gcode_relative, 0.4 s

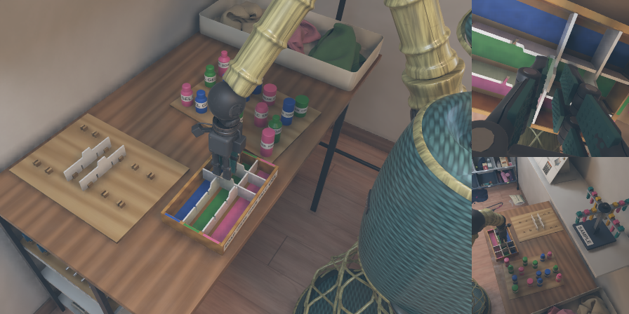R 568 -20 900, 0 0 -100, -20 -98 0, 17. Camera 362 663 1726, 17 -65 -74, -96 -29 3

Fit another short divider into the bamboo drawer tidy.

G91 G1 X61.4 Y8.5 Z3.7 A-0.2 B-0.2 C15.1 S49.8
